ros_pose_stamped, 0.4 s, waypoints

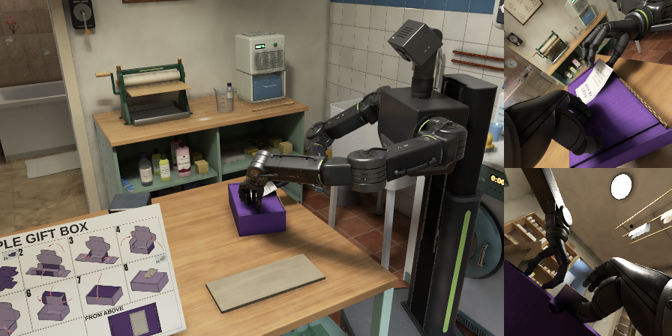R 538 -33 108, 89 26 -38, 36 10 93, 27, tips 12 20 105, 18 59 106, 3 59 105, -11 59 102, -23 61 91. L 602 69 86, 1 -1 -100, -20 98 -1, 35, tips 13 -16 104, 18 -63 105, 3 -63 105, -11 -64 103, -23 -66 92. Base. Camera 770 1295 765, -12 -91 -41, -99 14 -3
right_pose: {position: {x: 0.5376, y: -0.0325, z: 0.1076}, orientation: {x: 0.499, y: 0.663, z: 0.446, w: 0.336}}
right_gripper: {position: 0.0266}
right_thumb: {thumb_x: 0.0121, thumb_y: 0.0196, thumb_z: 0.1048}
right_index: {index_x: 0.0175, index_y: 0.0588, index_z: 0.1058}
right_middle: {middle_x: 0.0031, middle_y: 0.0589, middle_z: 0.1054}
right_ring: {ring_x: -0.0105, ring_y: 0.0593, ring_z: 0.1020}
right_little: {little_x: -0.0230, little_y: 0.0613, little_z: 0.0914}
left_pose: {position: {x: 0.6019, y: 0.0693, z: 0.0859}, orientation: {x: -0.100, y: 0.995, z: -0.004, w: 0.004}}
left_gripper: {position: 0.0347}
left_thumb: {thumb_x: 0.0129, thumb_y: -0.0159, thumb_z: 0.1043}
left_index: {index_x: 0.0176, index_y: -0.0635, index_z: 0.1050}
left_middle: {middle_x: 0.0033, middle_y: -0.0630, middle_z: 0.1050}
left_ring: {ring_x: -0.0107, ring_y: -0.0638, ring_z: 0.1025}
left_little: {little_x: -0.0232, little_y: -0.0658, little_z: 0.0919}
base: {forward: 0.0000, left: 0.0000, turn_left: 0.000}

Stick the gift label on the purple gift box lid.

right_pose: {position: {x: 0.5385, y: -0.0333, z: 0.1067}, orientation: {x: 0.499, y: 0.662, z: 0.446, w: 0.336}}
right_gripper: {position: 0.0182}
right_thumb: {thumb_x: 0.0121, thumb_y: 0.0251, thumb_z: 0.1048}
right_index: {index_x: 0.0175, index_y: 0.0527, index_z: 0.1058}
right_middle: {middle_x: 0.0031, middle_y: 0.0549, middle_z: 0.1054}
right_ring: {ring_x: -0.0105, ring_y: 0.0553, ring_z: 0.1020}
right_little: {little_x: -0.0230, little_y: 0.0573, little_z: 0.0914}
left_pose: {position: {x: 0.6011, y: 0.0701, z: 0.0795}, orientation: {x: -0.099, y: 0.995, z: -0.001, w: 0.000}}
left_gripper: {position: 0.0383}
left_thumb: {thumb_x: 0.0119, thumb_y: -0.0129, thumb_z: 0.1053}
left_middle: {middle_x: 0.0043, middle_y: -0.0640, middle_z: 0.1069}
left_ring: {ring_x: -0.0107, ring_y: -0.0637, ring_z: 0.1025}
left_little: {little_x: -0.0231, little_y: -0.0660, little_z: 0.0919}
base: {forward: 0.0000, left: -0.0001, turn_left: 0.000}
